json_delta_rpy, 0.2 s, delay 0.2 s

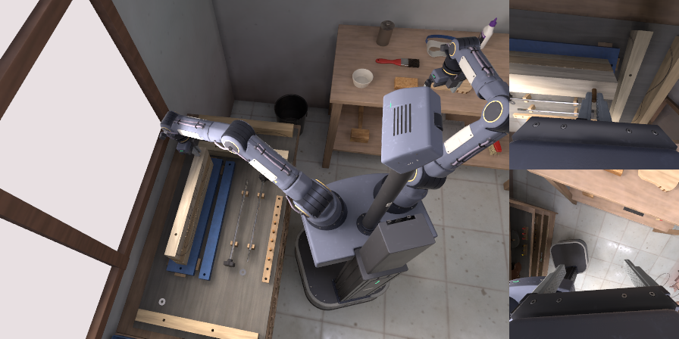R 355 -371 400, 0 0 -100, 0 -100 0, 110. L 435 602 232, -8 -20 -98, 92 -38 0, 8. Base. Camera -368 391 1517, 46 -1 -89, -20 -98 -9

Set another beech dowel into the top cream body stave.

{"left": {"position": {"x": -0.1, "y": 0.1, "z": -7.2}, "grip": 0.00}}
